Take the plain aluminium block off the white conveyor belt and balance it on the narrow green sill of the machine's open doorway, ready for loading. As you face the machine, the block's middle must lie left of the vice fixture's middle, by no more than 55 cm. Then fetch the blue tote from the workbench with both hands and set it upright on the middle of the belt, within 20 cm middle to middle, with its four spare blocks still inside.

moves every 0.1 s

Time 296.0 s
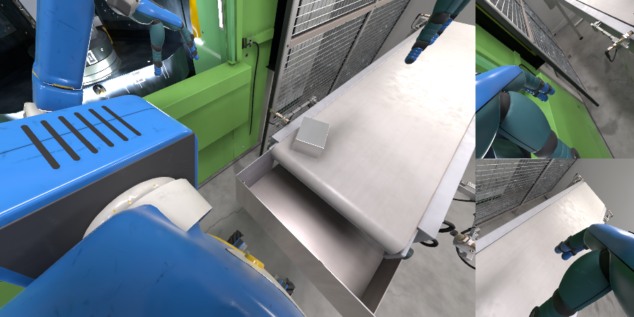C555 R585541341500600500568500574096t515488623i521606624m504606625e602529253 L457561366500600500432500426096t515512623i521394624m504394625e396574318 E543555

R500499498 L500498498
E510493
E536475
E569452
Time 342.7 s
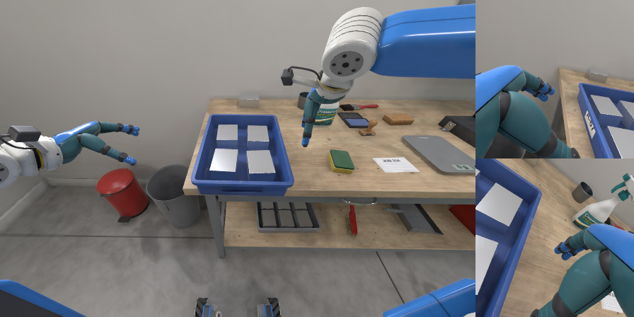C543 R543570346496599488534513593096t515488623i521605625m504607626e607513282 L431572336577556531531510405096t515512623i521394624m504394625e367591234 E500543

hold
hold
hold
hold
hold
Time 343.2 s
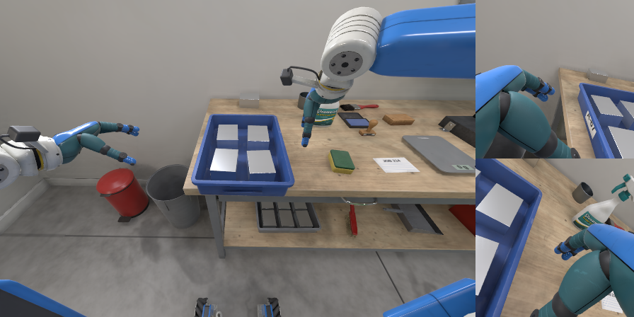C543 R543570346496599488534513593096t515488623i521605625m504607626e607513282 L430572336577556531531510405096t515512623i521394624m504394625e368591234 E500543

hold
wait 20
R501499501499503501500t500510502i500495501m500494500 L505499502497498500500t500495501i500505501m500506500
R500500505499507502500t500517502i500488501m500488500 L509499507494495501500t500489501i500512501m500512500
R499501509498511503500t500516501 L514499512490492502500t500488501i500514501m500512500
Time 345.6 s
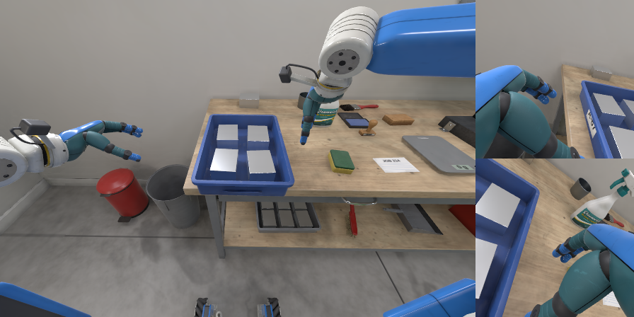C543 R543570348493599487539515591081t515500625i521595627m504598626e607513283 L433573338575558531535505406086t515504624i521404626m504403625e367588237 E500543

R498502512498514504500t500511500i500492499m500489500 L516499516487490502500t500487500i500511500m500512500
R498502513497516505500t500510500i500492499m500489500 L517500518485489501500t500488500i500511500m500512500
R498503513497516505500t500513500i500490500m500488500 L518500518485488501500t500488500i500511500m500512500
R499502512497516504500t500512500i500489500m500488500 L518500518485488502500t500488500i500511500m500512500
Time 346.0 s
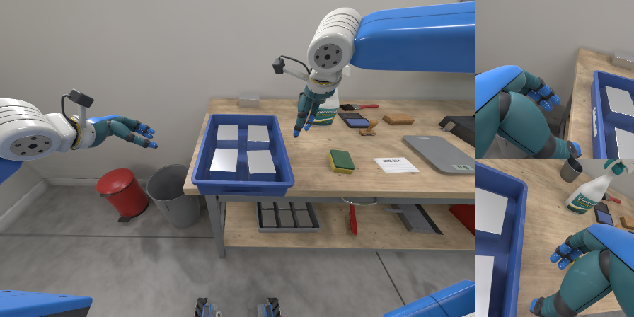C543 R541572353484598485556521580054t515515625i521584626m504584626e603513287 L439574345569566529549487414056t515489624i521418626m504418625e364573251 E500543

R499502512497516504500i500489500m500488500 L517499518485488502500t500489500i500510500m500511500
R498502512497517505500t500502500i500496500m500494500 L517499519485488502500t500498500i500502500m500501500
R498503513497517505500t500502500i500495500m500495500 L518499519485488502500t501489498i500508498m500504499
R498502513497517505500t501504499i500496499m500498499e487500511 L519499519485488502500t500501500i500502500m500501500
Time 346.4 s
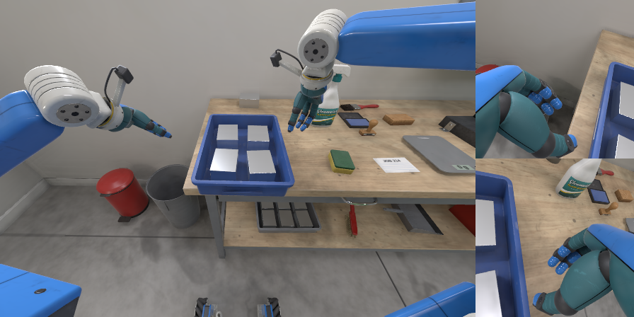C543 R540573358474596485572529564040t515520625i521575626m504575626e598514292 L445574353563574525563471428038t516479624i521427625m504425625e370566272 E500543

R498502512497516504500t500501500i500497500m500498500 L519499518485488502500t500492499i500508499m500505499
R498501512498516504500 L519499518484488502500t499501501i500499501m500502501
R498502511497516504500 L519499518485488502500t500493499i500503499m500502499
R498502512497517505500 L519500519485489502500t500502500i500497500m500500501e532485538
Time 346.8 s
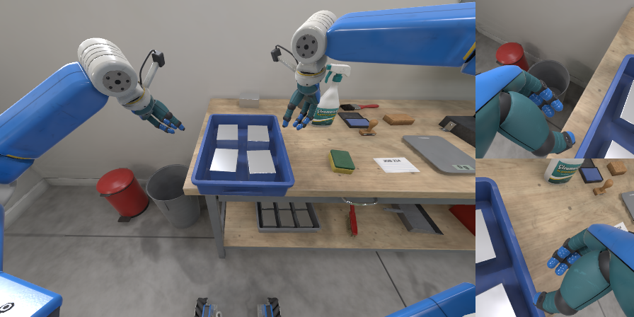C543 R538574363466593488582536544038t515520625i521573626m504573626e593515296 L452575360557580519574459447032t515476624i521430625m504428625e382564291 E500543

R498502512497517505500 L519501519485489502500e531479533
R498502512498516505500 L518500519485488502500i500497501e531476530
R498502512497516505500e494506505 L518500518485488502500e534477528
R497502512497516504500e487505511 L518499519485488502500m500500499e536477526
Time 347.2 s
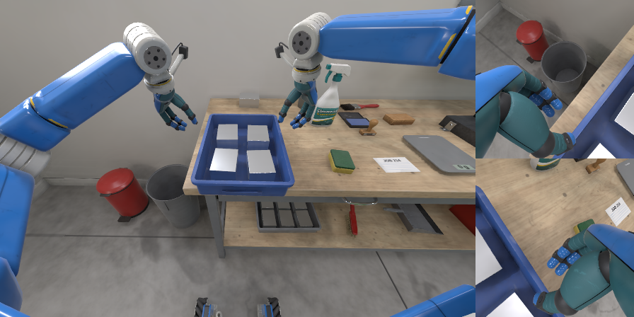C543 R537575369457590493587544523038t515520625i521573626m504573626e589517300 L459576368553584510582452470037t515479624i521427626m504427626e395555303 E500543

R497502512497516504500 L518499519485488501500e537478523
R497503511497516504500 L517501518486488501500e537479520
R498501510498515504500 L515500516487490501500e538480518
R498500507498512503500 L512499512490492501500e530484512
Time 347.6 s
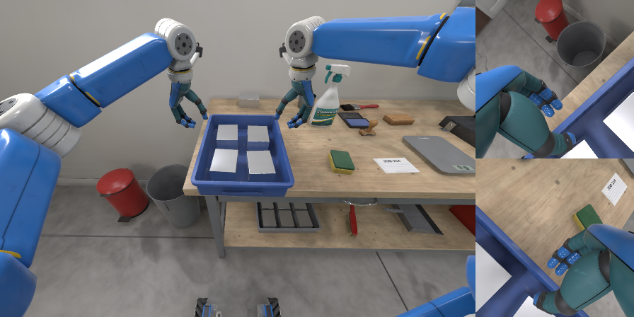C543 R536576374452587500587548503038t515520625i521573626m504573626e585518303 L466577375551586500586449492037t515479624i521427626m504427625e409546311 E500543

R498500504499508502500 L508499508493494501500e523489508
L504499503
R499499499 L501499500
R500498499500500500500
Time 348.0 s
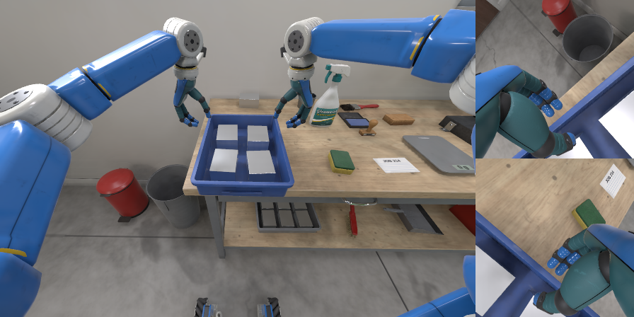C543 R535577375450587501587550498038t515520625i521573626m504573626e583519305 L467577376550587499587450498037t515479624i521427626m504427625e414543314 E500543

hold
hold
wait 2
R499499499 L498500500
R498499500
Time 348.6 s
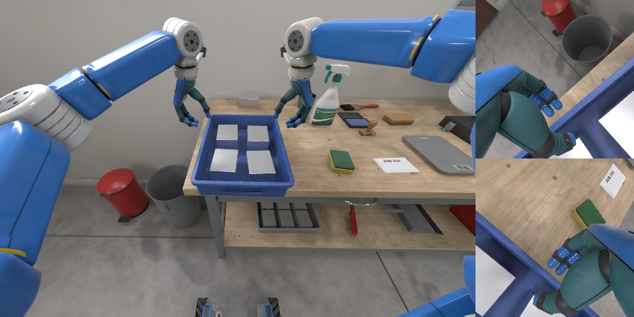C543 R535577375450587501587550498038t515520625i521573626m504573626e583520305 L467577377550587499587450498037t515479624i521427626m504427625e414544314 E500543

hold
hold
hold
R504512496 L499511497e497500499
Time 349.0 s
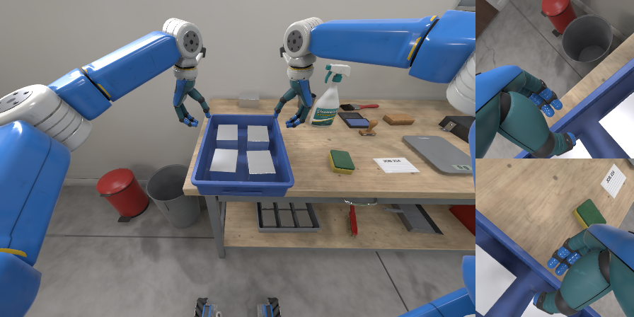C543 R535577375450587501587550498038t515520625i521573626m504573626e583520305 L467578377550587499586450498037t515479624i521427626m504427625e414544313 E500543

R507525495 L498524495e492500497
R509537493 L496535494e489501496
R509539494500500501500 L497538494
R506537494 L498536495
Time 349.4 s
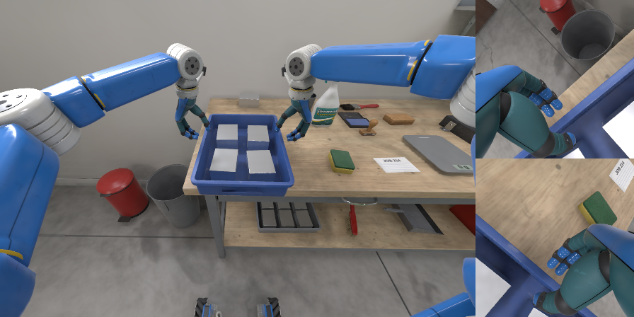C543 R538592373450586501586550498038t515520625i521573626m504573626e587524305 L466591375550587499587450498037t515479624i521427626m504427625e410544312 E500543

R501531497 L501531496
R498527498 L502527498
R496523499 L503523498
R497514498 L503514499
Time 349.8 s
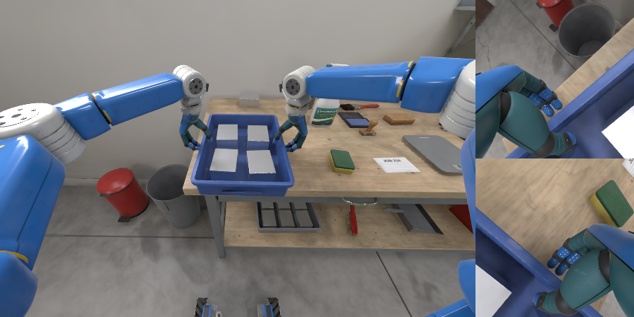C543 R537603373450586501586550498038t515520625i521573626m504573626e588529306 L467602374550587499587450498037t515479624i521427626m504427625e409550312 E500543

hold
L500499499
hold
hold
Rt500505500i500494500m500494500 Lt500496501i500506500m500504501
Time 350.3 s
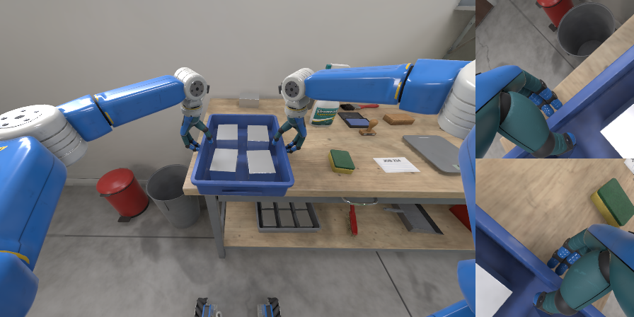C543 R537603373450586501586550498038t515520625i521573626m504573626e588530307 L467603375550587499587450498037t515479624i521427626m504427625e409551312 E500543

hold
R500499499t500505500i500494500m500494500 Lt500496500i500506500m500505500
Rt500505500i500494500m500494500 Lt500495500i500506500m500506500
Rt500505500i500494500m500494500 Lt500495500i500506500m500506500
